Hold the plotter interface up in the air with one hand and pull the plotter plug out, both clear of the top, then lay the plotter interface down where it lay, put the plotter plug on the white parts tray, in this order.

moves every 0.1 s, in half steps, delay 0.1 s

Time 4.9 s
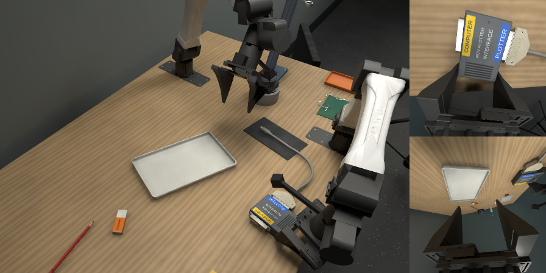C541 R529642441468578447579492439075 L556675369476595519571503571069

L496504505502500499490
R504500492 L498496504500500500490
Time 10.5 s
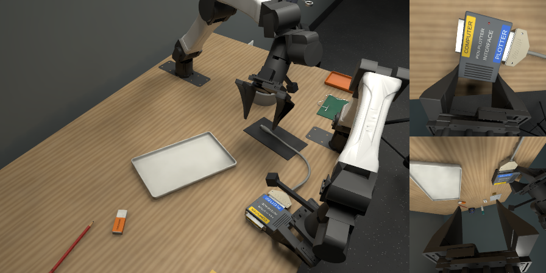C541 R542640422467576444580492441075 L554675370476595519570503571069

R503498498 L497444502500496500500
R505498497 L495420506498492501500
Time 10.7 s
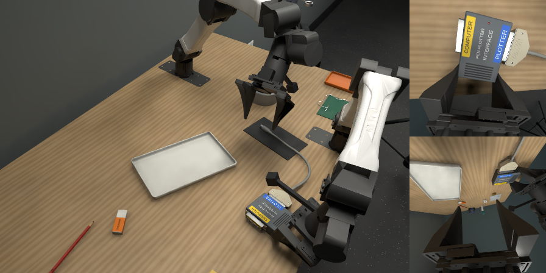C541 R542640422467576444580492441075 L554674370477595520570502571069

R504498495500500503500 L483402517497490500500
R504500495 L471396532497486500500
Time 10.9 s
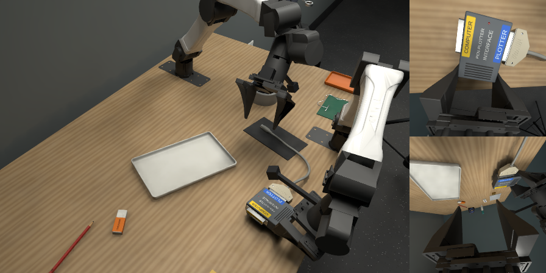C541 R542639422467576444580491441075 L554667371477596518568502573069

L455408554498484501500
R502502496 L445426571501484502500
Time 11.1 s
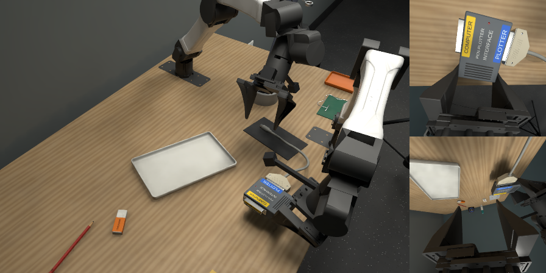C541 R543639421466575444580492441075 L551659373477596516565503576069

R502502496501500502500 L442444575503484500500
R505500497 L447456571503486500500
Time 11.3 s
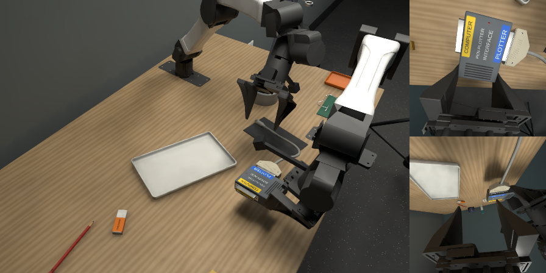C541 R542639421466575444580492441075 L545654379477596514561503579069

R503500498 L458466559504488502500
L468474545502492503500
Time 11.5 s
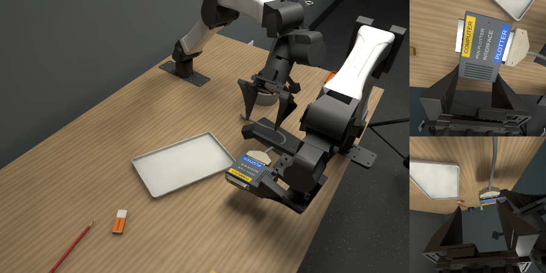C541 R543639421466575444580492441075 L542652383478597513558503581069

L480480527
L489482515
